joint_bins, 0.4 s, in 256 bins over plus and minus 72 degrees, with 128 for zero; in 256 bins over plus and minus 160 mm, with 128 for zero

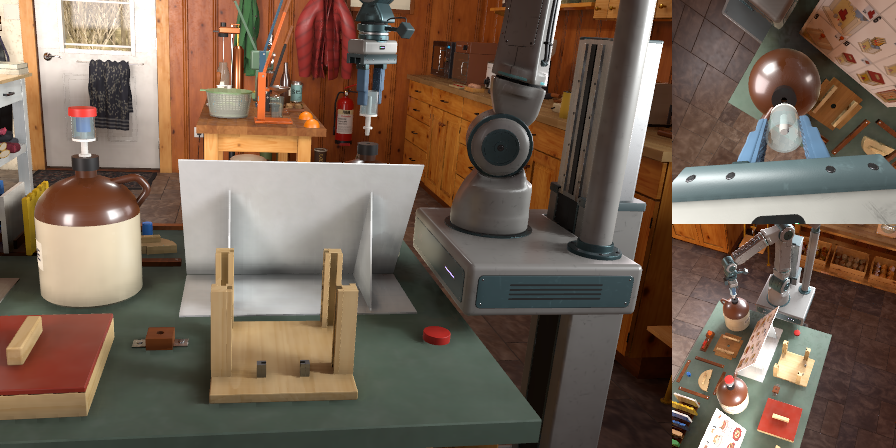R joints 17 -11 -28 124 -6 66 8, 262 -232 346, -1 -1 -100, 75 66 -1, 37. Torso joints 510. Base. Camera 523 1143 487, -14 -95 -29, -99 13 5

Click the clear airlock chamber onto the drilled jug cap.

128 128 128 130 128 126 128 63 128 128 128 128
